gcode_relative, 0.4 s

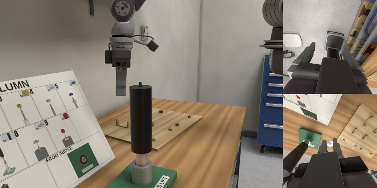R 289 -606 212, 3 -5 -100, -87 -49 0, 23. L 383 157 231, 0 0 -100, 0 -100 0, 94. Base. Camera 879 -250 356, -88 -43 -22, -44 90 -2

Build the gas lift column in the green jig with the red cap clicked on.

T1 G91 G1 X60.3 Y56.6 Z48.6 A-0.3 B0.0 C10.6 S0.2
